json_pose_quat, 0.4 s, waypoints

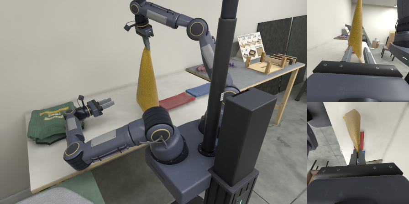R 516 -34 1311, 14 -26 -96, 99 1 14, 4. L 515 227 1039, 1 -100 9, -100 -1 -1, 35. Base. Camera -436 527 1589, 74 -46 -50, -54 -84 -3
{"right": {"position": [0.516, -0.034, 1.311], "rotation": [0.142, 0.701, 0.697, -0.044], "gripper": 0.004}, "left": {"position": [0.515, 0.227, 1.039], "rotation": [0.517, 0.478, -0.475, 0.527], "gripper": 0.035}, "base": [0.000, 0.000, 0.000]}

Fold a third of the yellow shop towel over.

{"right": {"gripper": 0.006}}
